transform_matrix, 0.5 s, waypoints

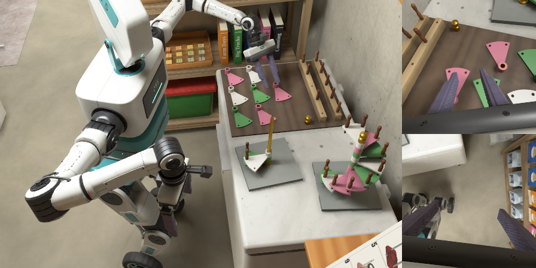R 338 -380 254, 0 0 -100, 0 -100 0, 128. L 491 371 88, 45 -42 -79, -69 -72 -1, 47. Base. Camera 603 -910 1248, -21 62 -76, 96 26 -6
right matrix: 1.000 -0.001 0.000 0.338 -0.001 -1.000 0.001 -0.380 0.000 -0.001 -1.000 0.254; gripper: 0.128
left matrix: 0.564 -0.694 0.448 0.491 -0.551 -0.720 -0.421 0.371 0.614 -0.009 -0.789 0.088; gripper: 0.047
base: 0.000 0.000 0.000

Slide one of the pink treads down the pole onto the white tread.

right matrix: 1.000 -0.001 0.000 0.338 -0.001 -1.000 0.000 -0.380 0.000 0.000 -1.000 0.254
left matrix: 0.639 -0.589 0.494 0.494 -0.465 -0.808 -0.362 0.440 0.612 0.001 -0.791 0.077; gripper: 0.050
